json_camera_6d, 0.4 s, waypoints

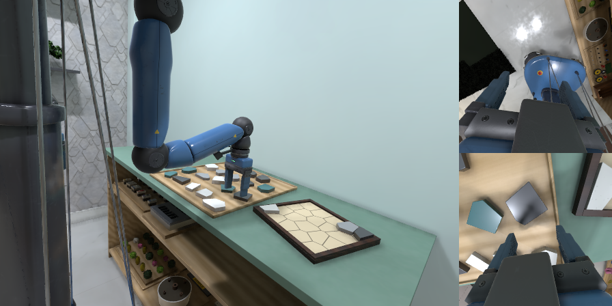R 23 130 857, -10 97 22, 64 23 -73, 74. L -674 45 880, -11 97 23, 99 9 8, 94. Base. Camera 1133, 11 -97 -23
{"right": {"position": [0.023, 0.130, 0.857], "rotation": [0.763, -0.071, 0.643, 0.639, 0.230, -0.734], "gripper": 0.074}, "left": {"position": [-0.674, 0.045, 0.880], "rotation": [-0.060, -0.233, 0.971, 0.992, 0.091, 0.083], "gripper": 0.094}, "base": [0.000, 0.000, 0.000]}

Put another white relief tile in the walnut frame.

{"right": {"position": [-0.056, 0.113, 0.893], "rotation": [0.994, 0.098, 0.040, 0.017, 0.229, -0.973], "gripper": 0.074}, "left": {"position": [-0.674, 0.045, 0.880], "rotation": [-0.060, -0.234, 0.970, 0.992, 0.090, 0.083], "gripper": 0.094}, "base": [0.000, 0.000, 0.000]}
